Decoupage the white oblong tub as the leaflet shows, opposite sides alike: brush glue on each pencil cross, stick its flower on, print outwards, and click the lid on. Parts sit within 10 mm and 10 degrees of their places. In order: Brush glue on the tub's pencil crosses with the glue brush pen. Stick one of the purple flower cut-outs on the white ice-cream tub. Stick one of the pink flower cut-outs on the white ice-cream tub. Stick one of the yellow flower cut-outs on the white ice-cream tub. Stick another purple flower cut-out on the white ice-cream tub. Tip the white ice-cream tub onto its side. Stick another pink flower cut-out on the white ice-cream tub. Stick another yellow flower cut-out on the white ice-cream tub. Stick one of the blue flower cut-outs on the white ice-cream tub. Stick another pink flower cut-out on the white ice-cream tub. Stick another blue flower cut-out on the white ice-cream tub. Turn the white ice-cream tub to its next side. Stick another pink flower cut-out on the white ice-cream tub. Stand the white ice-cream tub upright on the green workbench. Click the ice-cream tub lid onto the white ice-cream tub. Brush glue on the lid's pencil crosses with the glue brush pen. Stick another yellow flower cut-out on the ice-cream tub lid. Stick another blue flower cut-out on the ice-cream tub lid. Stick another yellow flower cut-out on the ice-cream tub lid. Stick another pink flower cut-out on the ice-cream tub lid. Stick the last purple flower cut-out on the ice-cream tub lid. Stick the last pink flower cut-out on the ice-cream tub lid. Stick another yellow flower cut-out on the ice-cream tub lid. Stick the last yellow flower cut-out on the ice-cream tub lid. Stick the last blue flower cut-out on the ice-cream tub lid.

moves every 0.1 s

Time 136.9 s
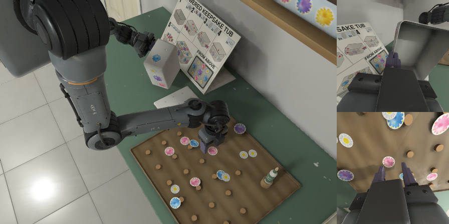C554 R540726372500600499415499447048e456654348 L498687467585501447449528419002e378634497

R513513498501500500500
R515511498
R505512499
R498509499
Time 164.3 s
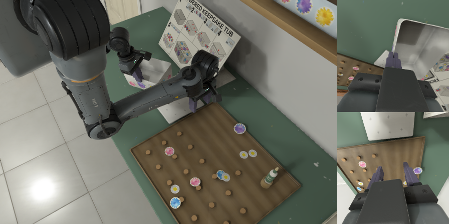C554 R532698401500600501577499564058e454654356 L471704442520598501547490588002e367653442

R506504497498494501500 L495511495504498522500
R499501499500499500500 L495517496502499514500
R499500501 L499521498
L500518499
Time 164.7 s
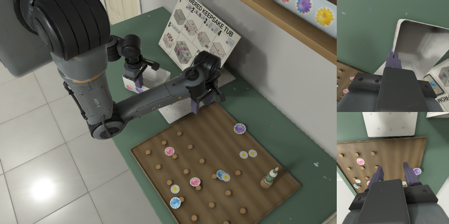C554 R532698401500600500575500566058e456654357 L470711441504600504547495588002e378654446

L499513500
L498512500501500502500
hold
hold
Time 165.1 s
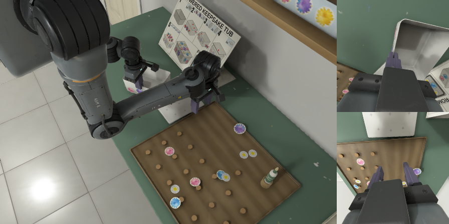C554 R532698401500600500575500566058e456654357 L470713441505600503547495588002e377654445

hold
hold
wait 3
R500500499 L499498500501502503500
L497492501502505503500
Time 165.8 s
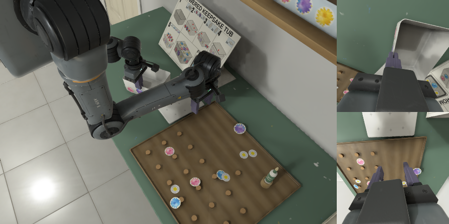C554 R532698401500600500575500566058e456654357 L470713440502600504549495587002e378654445

L489489507502508502500
L477491514501510502500
R499500500 L466496520501512503500
L464501522501512502500
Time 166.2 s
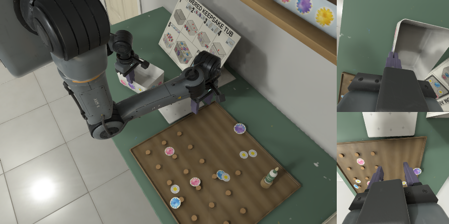C554 R532698401500600500575500566058e456654357 L458710447500600506563495578002e370654447

L473507517501509502500
L484512509501505501500
L494513504
L498511501500501500500
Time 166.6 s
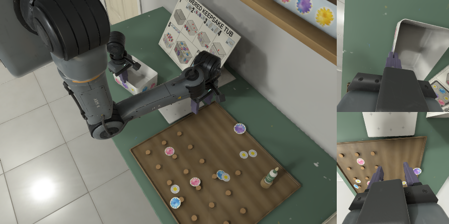C554 R532698401500600500575500566058e456654357 L452714451500600507568495573002e362652447

L500506500
hold
hold
L499505499501500503540
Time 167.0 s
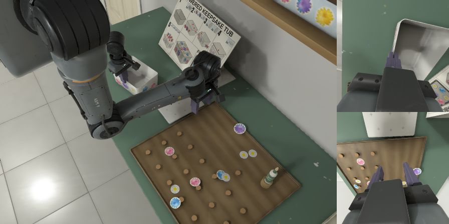C554 R532698401500600500575500566058e456654356 L452715451501600506568495573002e361652446

L499506499501500502540
L499506499501500502540
L499504499501500502540
L500493498501500501540
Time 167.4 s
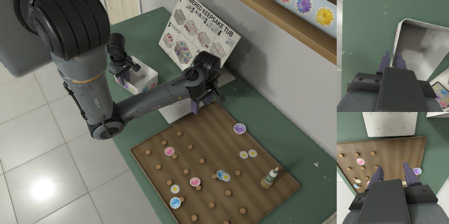C554 R532698401500600500575500566058e456654356 L452716451499600506568496573022e362652447

L501479499501500501534
L501475499
L501476500500502500500
L501485504504517500500
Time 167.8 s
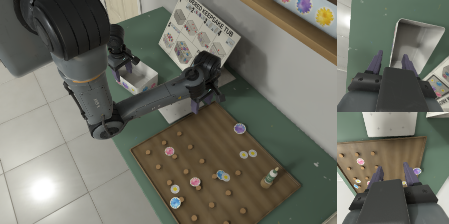C554 R532698401500600500575500566058e456654357 L452705451500600508572495569056e362652448

L501494508508534500500
L502497511509540499500
L502497511509541499500
L503497510509541500500
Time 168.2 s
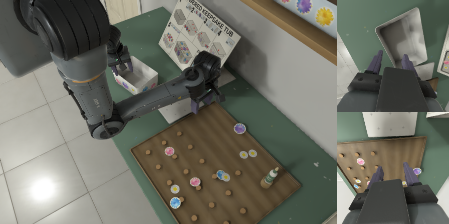C554 R532698401500600500575500566058e456654357 L453704455508598519597488521056e360650460

L503497509509541500500
L504497509509541499500
L504497509509541499500
L504498509508540499500e502482540
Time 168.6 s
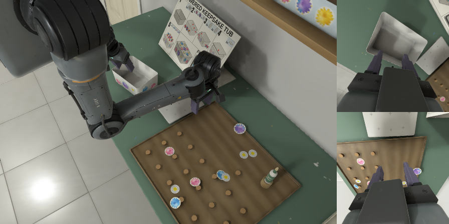C554 R532698401500600500575500566058e456654357 L455702459525594523586490450056e358644476

L504498508508540499500e507476547
L504497508509541500500
L503498507509541500500
L503499506508540499500
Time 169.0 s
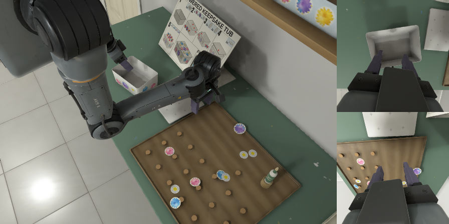C554 R532698401500600500575500566058e456654356 L457701463538591516539500408056e362631497

L503498507508540499500
L503497506509541499500
L503498507509540500500e505477520
L503499512506534507500e524478522
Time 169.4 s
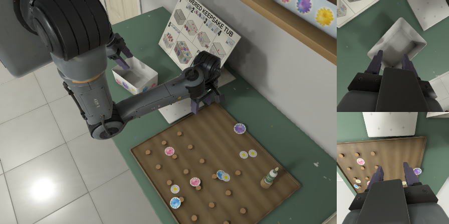C554 R532698401500600500575500566058e456654357 L457700466543590502479513403056e363620508

L503498519504526514500e539484518
L504497524505524518500e546489512
L502498526505525521500e552491508
L503498528505525522500e558488505
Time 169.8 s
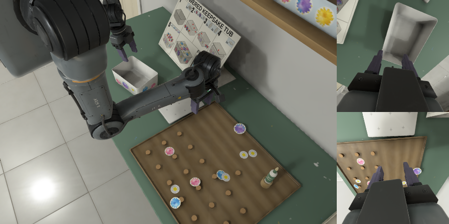C554 R532698401500600500575500566058e456654356 L459700477516599497440508420056e382614514

L505497529506524522500e563479504
L504497521505517516500e547481502
L503498509e521491500
hold
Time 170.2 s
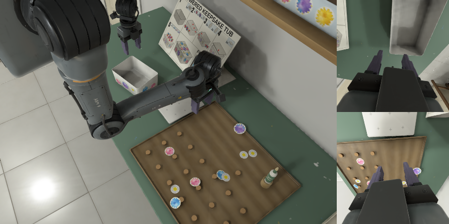C554 R532698401500600500575500566058e456654356 L460699484498600501424499434056e400607515

hold
L501500500
hold
B502501498
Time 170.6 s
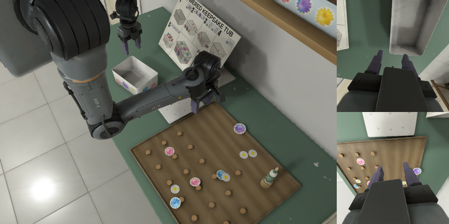C554 R532698401500600500575500566058e456654356 L460699484498600501425499434056e400607515

B511505491
B524509480
B531512474
B528511477
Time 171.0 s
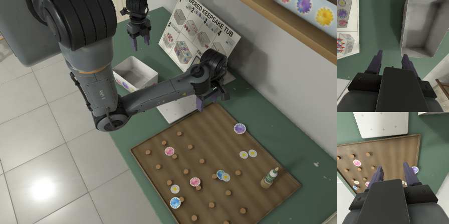C554 R539698404500600500579500561058e459654363 L472698491498600501421500439056e411607524

B516506487
hold
hold
hold
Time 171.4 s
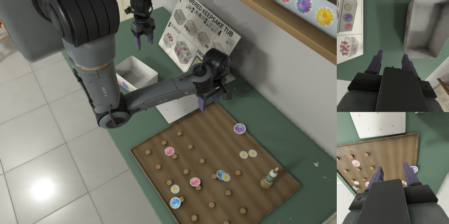C554 R539698404500600500580500560058e460654366 L473699492498600501420499440056e416607528

hold
hold
hold
hold
L501500499
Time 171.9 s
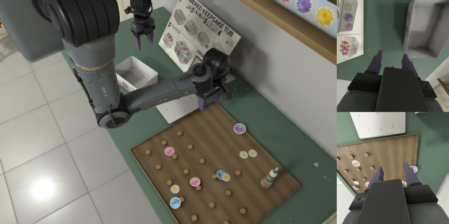C554 R539698404500600500580500560058e460654365 L474699492498600501420499440056e416607528

L502502494500500499500
L505505487500500497500
L508508478499499496500e501514492
L511510469499498494500e502520487
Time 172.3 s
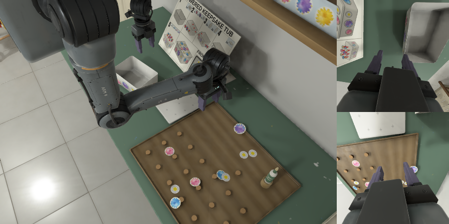C554 R539698404500600500580500560058e460654365 L475700488501600501420502440056e417610526

L513510461498497493500e502523484
L514510454497496492500e501527481
L515509448497494490500e500531476
L515505441496492489500e498533472
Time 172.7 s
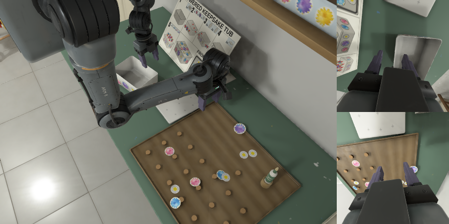C554 R539698404500600500580500560058e460654365 L482705466515599497425509434056e418622517

L514501437495489489500e496534467
L512497437495486490500e494535462
L510492438494483491500e491534458
L508487440493480492500e488533455
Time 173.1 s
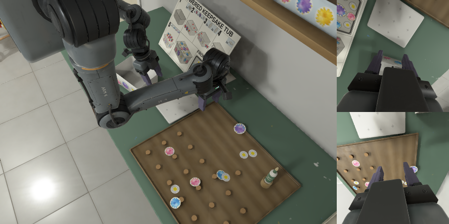C554 R539698404500600500580500560058e460654365 L488704438530595494443513419056e416638500

L504484445493478494500e485530452
L500482451493476497500e483526450
L496480458493475500500e482521449
L492479466493474502500e481517450
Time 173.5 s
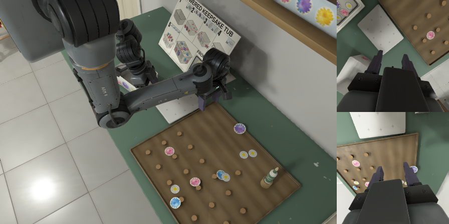C554 R539698404500600500580500560058e460654365 L488696416536593496477505403056e408650477

L489480473494473505500e481512451
L485482479495474507500e482508453
L482485483495476509500
L480487487496477511500
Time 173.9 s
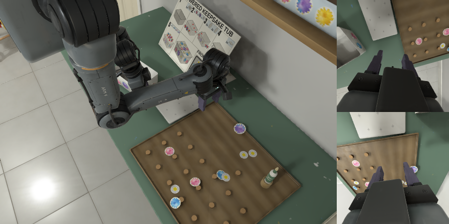C554 R539698404500600500580500560058e460654365 L481688406526597501517496402056e399654455

L479488489497480512500
L480490492498483511500
L482491494498485510500
L484493495498488509500e491495475
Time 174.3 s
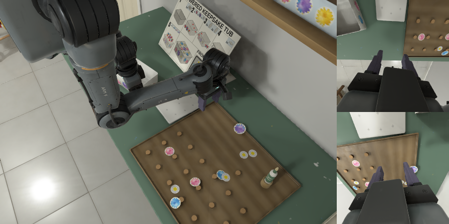C554 R539698404500600500580500560058e460654365 L472683402508600501544497410056e393653440

L487495496499491507500e493495479
L492496497499494505500e496497488
L496498499e499499495
L499500500500500501500
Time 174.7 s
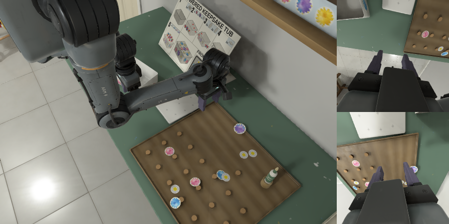C554 R539698404500600500580500560058e460654365 L468681401500600500553499415056e391651434

hold
L500500500
hold
R499502504500494499500 L500504500500500499500
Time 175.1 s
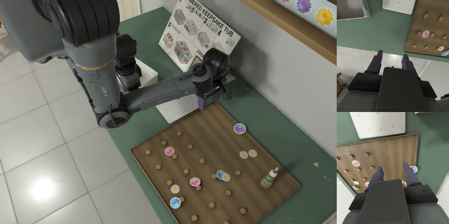C554 R539698404500600500580500560058e460654365 L468681401500600500553500415056e391651434

R496508513500479497500 L500515500499500497500
R494513520499467495500 L500524502499500496500
R493514522499463494500 L502529504499500496500
R494512522500463493500 L506532505499500497500
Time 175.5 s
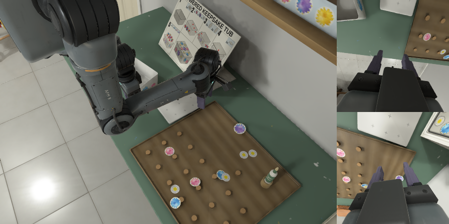C554 R537703413508600501541496591058e463654360 L469693402506600499553496415056e390653442

R494511521500463494500 L508534506
R493513525499462496500 L510535508500500501500
R489517536498463501500 L513534510501500503500
R487519542497465505500 L515532511501500503500
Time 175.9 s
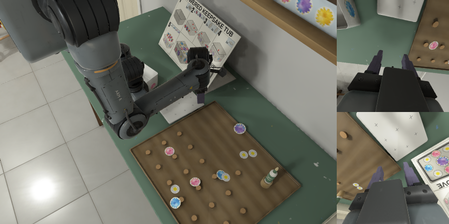C554 R533710426509600504484498599058e471654358 L474708405503600500553498415056e396654450

R488518543496465507500 L513529510500500503500
R490518536496469507500 L509527507500500502500
R493522523497481504500 L506524504
R497522510499492502500 L504518503500500500500
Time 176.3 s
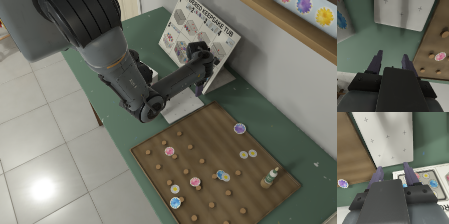C554 R529720440500600500448501585058e483651369 L478720409500600500553500415056e402654453

R499512502 L501509500
L500502499500500500500
R499500500500500500500
hold
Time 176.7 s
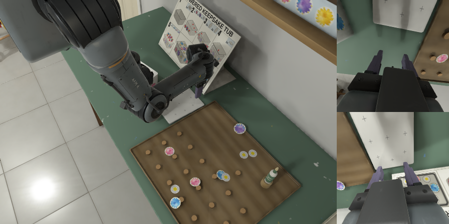C554 R529721440500600500447500585058e486651369 L478721409500600500553500415056e403653454

R500504500
R500514501501499500500
R499520500
R500517499
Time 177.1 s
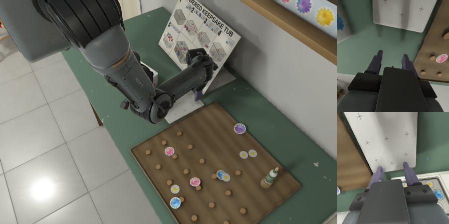C554 R528728440500600500446500584058e489650368 L478721409500600500553500415056e403653454

R500512500500500500500
hold
R498501499
R493501496
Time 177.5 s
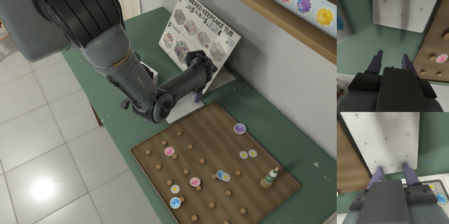C554 R528729440500600500446500584058e490650367 L478721409500600500553500415056e403653454

R488501493
R487501492
R487501492
R487501492
